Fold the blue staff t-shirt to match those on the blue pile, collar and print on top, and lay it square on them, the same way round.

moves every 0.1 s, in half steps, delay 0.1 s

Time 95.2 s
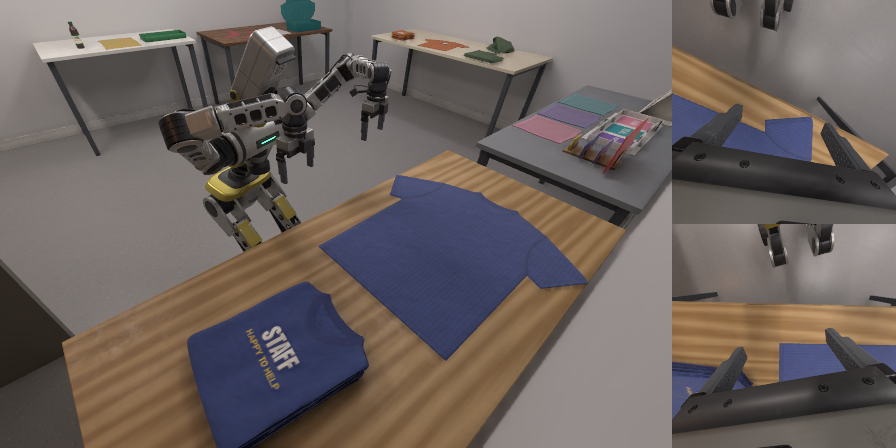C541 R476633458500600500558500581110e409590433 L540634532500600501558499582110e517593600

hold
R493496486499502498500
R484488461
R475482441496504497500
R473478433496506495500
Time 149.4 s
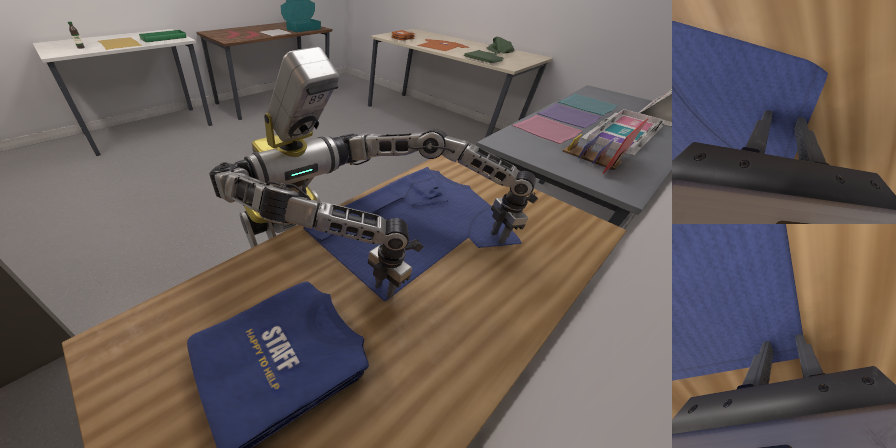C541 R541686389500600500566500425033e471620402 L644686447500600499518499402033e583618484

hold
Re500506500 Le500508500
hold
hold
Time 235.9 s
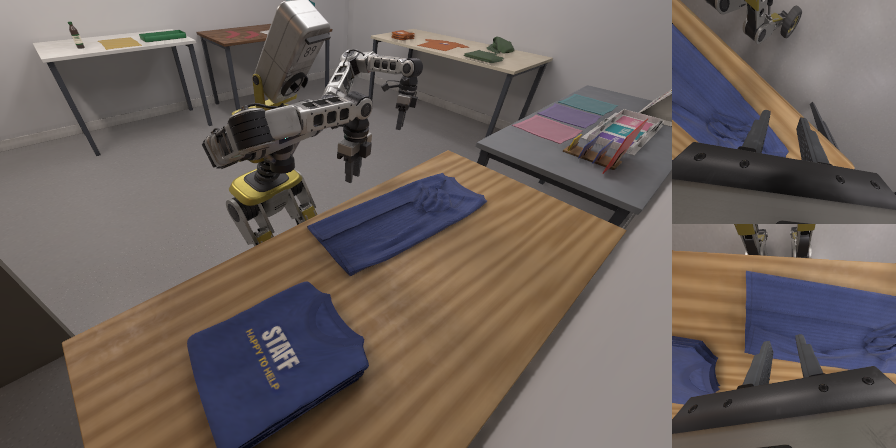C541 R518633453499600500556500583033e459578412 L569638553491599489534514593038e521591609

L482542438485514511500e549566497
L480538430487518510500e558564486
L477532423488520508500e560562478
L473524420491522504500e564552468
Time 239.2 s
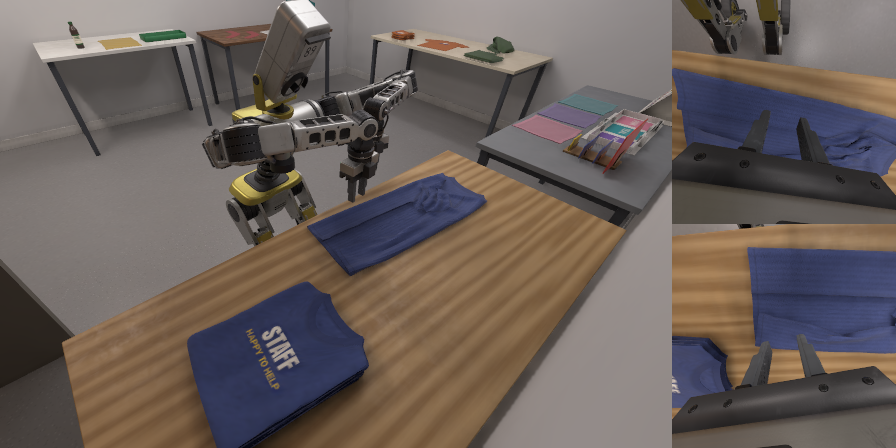C541 R521639436499600500566500575036e455583406 L534650490500600500583500556038e568594554

R503526463500510500503 L457514461
R502528466500510500500 L457516461
R502528466500512500500 L459516460
R501530469500512500500 L456518459501498502500
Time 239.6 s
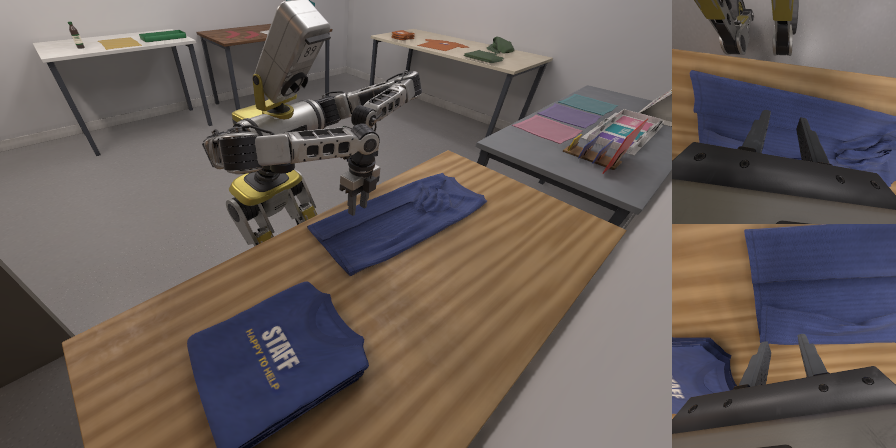C541 R521645428500600500571500570039e454586403 L524653482500600500583500556038e568592539

R500532471500510500500 L455518457e485490430
R497532475500510500500 L454518458500500500500
R495532476499510498500 L450518455
R494536478499508498500e492508493 L447520452
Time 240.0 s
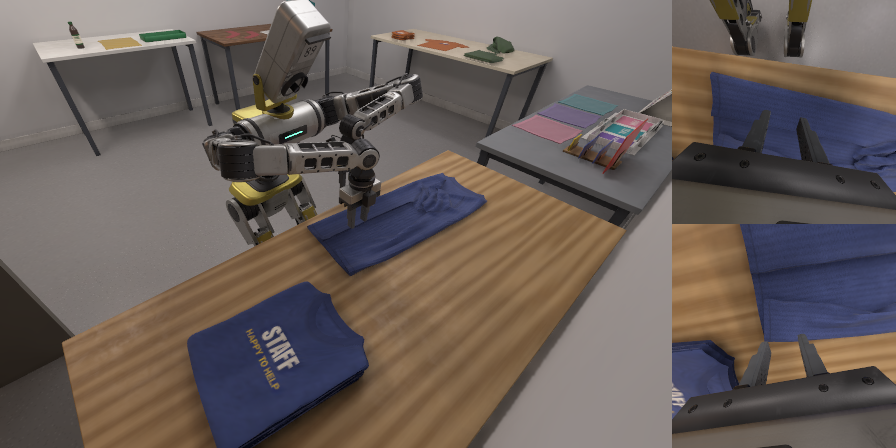C541 R521652422500600501577500564039e452590401 L515657473500600501583500556038e565590524

R492538479500506500500 L446520450
R492538479500506500500 L448522451
R493542481500506500500 L449524453
R494544483500506500500 L454524458
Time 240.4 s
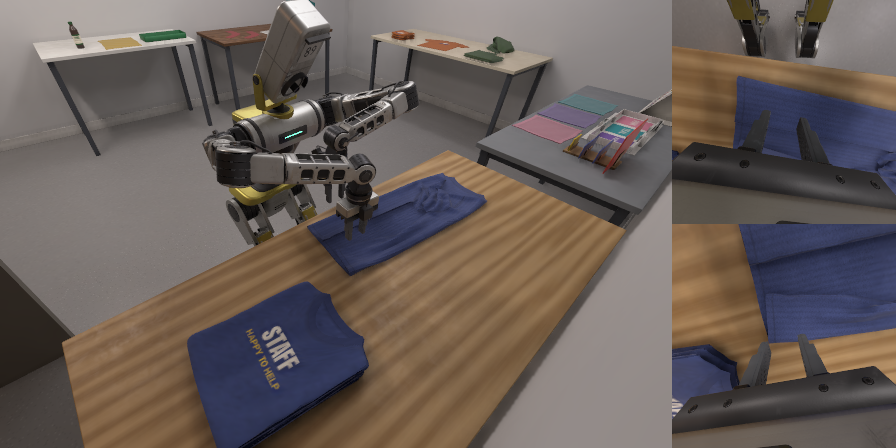C541 R520660417500600500580500560039e451593399 L503661462500600501583500556038e558591507

R496542486 L461526463e465508450
R498542490500504500500 L468528471
R497540495500504500500 L476528478
R499538498 L485530487
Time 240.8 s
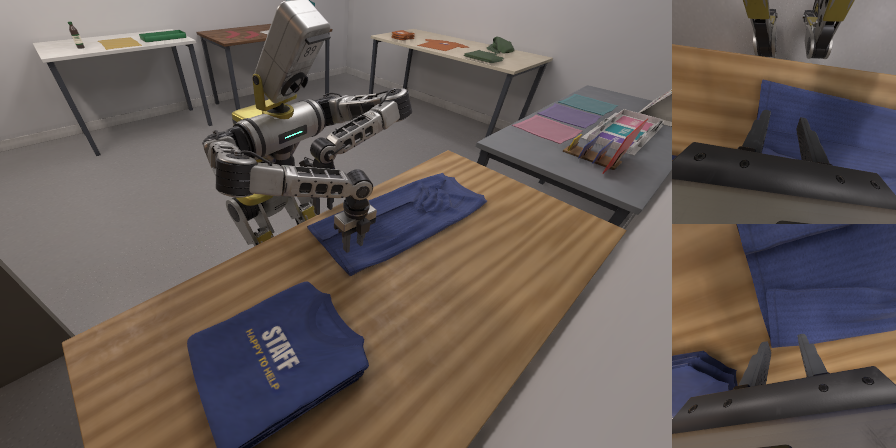C541 R519669414500600500582500557039e451597397 L495667454500600501583500556038e551594496

R500536500 L493534494
R500536500 L499538498
R500534500 L500542500
R500532500 L500544500
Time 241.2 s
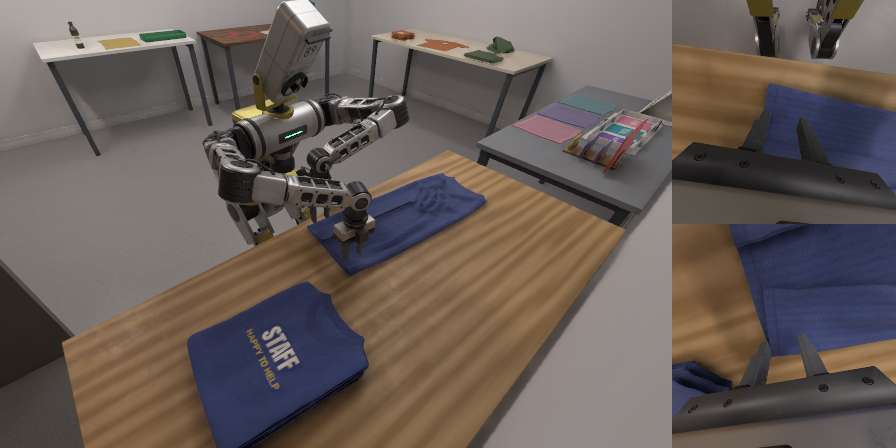C541 R518677414500600500583500556039e452601397 L493674453499600500583500556038e549598492

R500528500 L500540500
R500516500 L500526500
hold
hold
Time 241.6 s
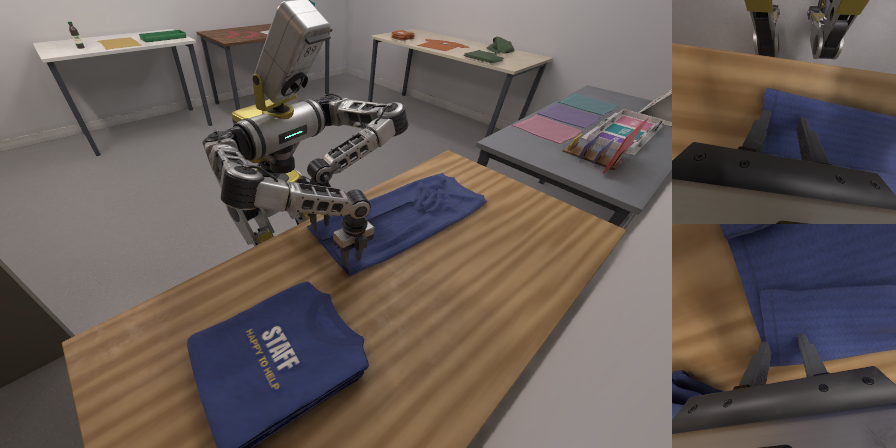C541 R518682414500600501583500556039e452604396 L493682453499600500583500556038e549602491

hold
R501502502 L502500499
R503510501 L503508501
R504520503 L504514503
R503522501 L504512503
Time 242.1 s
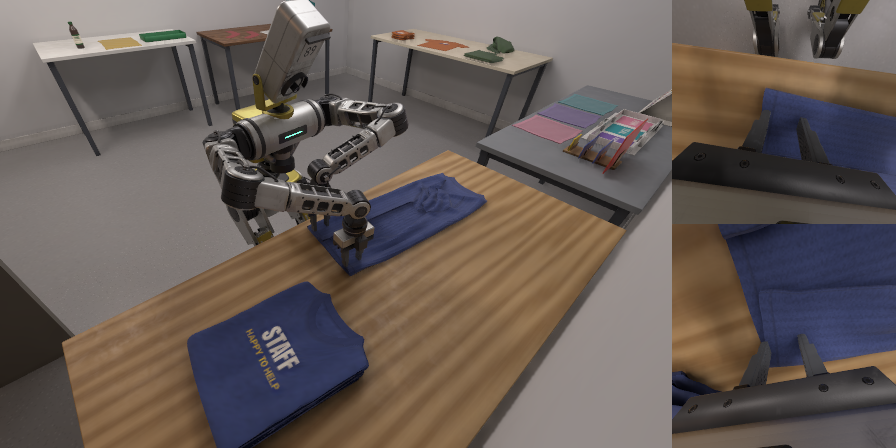C541 R519683414500600500583500556039e453605397 L493683453499600500583500556038e549603491

R501520502
R501516502 L500502500
R501514502 L500504500
R498510501
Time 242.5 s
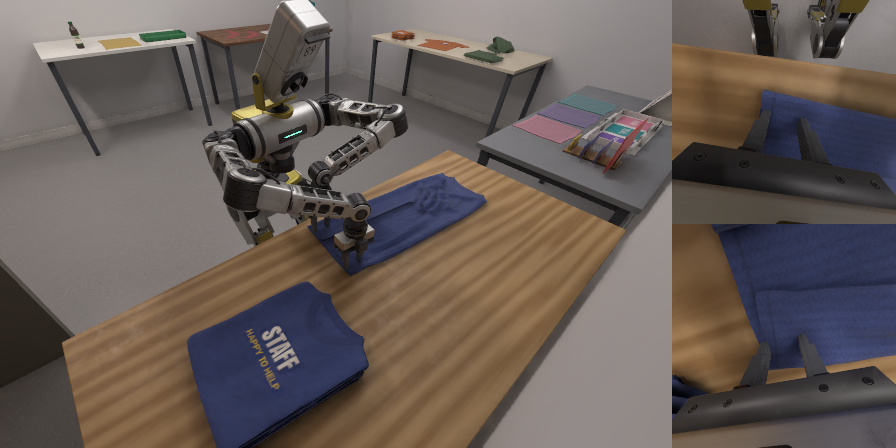C541 R519685414500600500583500556039e454606397 L493684453500600500583500556038e550603491

R498508501 L502504499
L502504499
R501506502
L500504500
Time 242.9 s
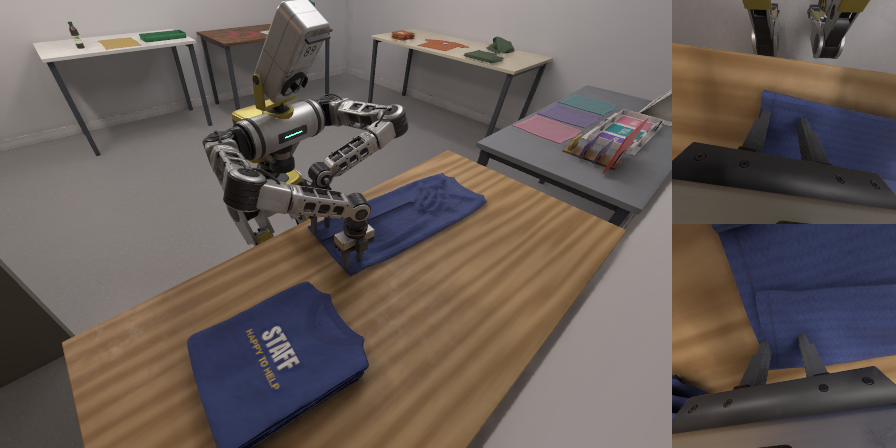C541 R519685414500600500583500556039e454606397 L493685453499600500583501556038e550604491

hold
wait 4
R498506501500500500491 L502504499500500500492
hold
L500506500
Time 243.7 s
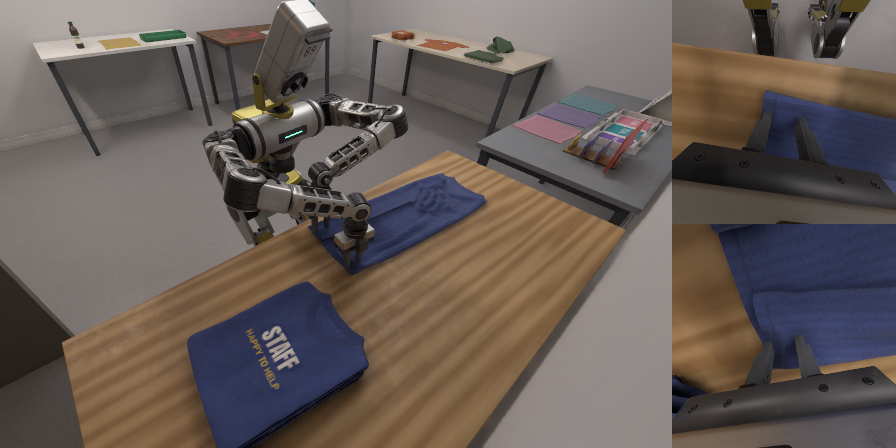C541 R519685415500600500583500556030e454606397 L493685453499600500583501556030e550604491

hold
R498508501500500500492 L500506500502500499492
hold
hold
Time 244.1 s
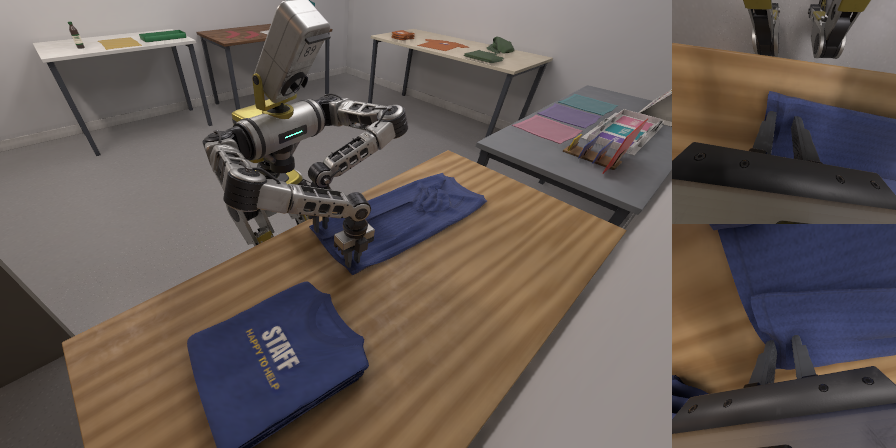C541 R519685415501600499583500556023e454606397 L493685453499600500583500556023e549604491

R500508500503500501500 L503506501
R498508501503500501492 L503506501500500500492
hold
R497506499
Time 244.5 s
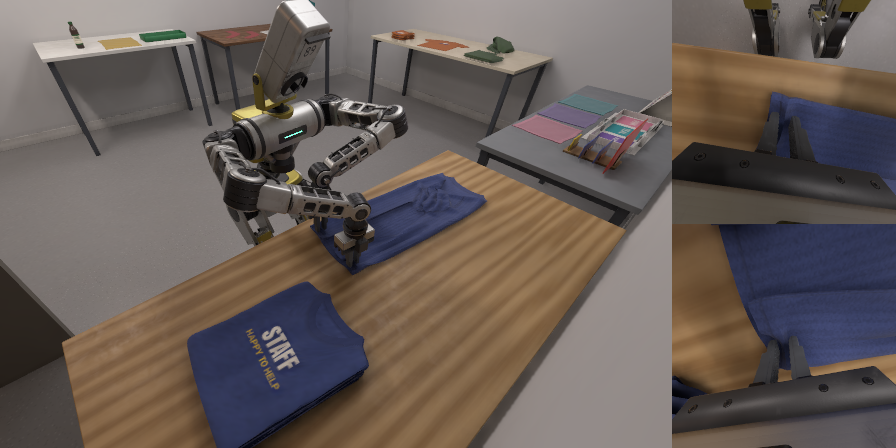C541 R519685415501600500583500556015e454606397 L493685453499600500583501556015e550604491

hold
R497508499501500502493 L501508502502500499492
hold
L501506502
hold
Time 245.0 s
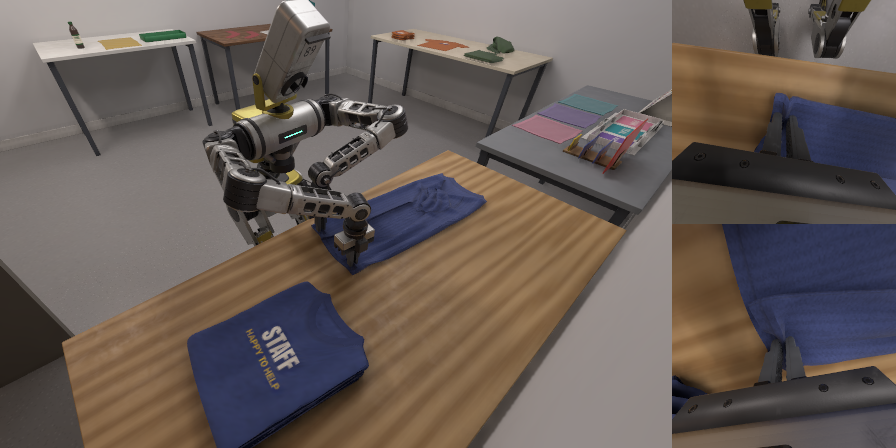C541 R519685415500600500583500556007e454606397 L493685453499600500583501556008e550604491

R498506501500500500495 L503508501
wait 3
L501506502
hold
R500508500
L501508502
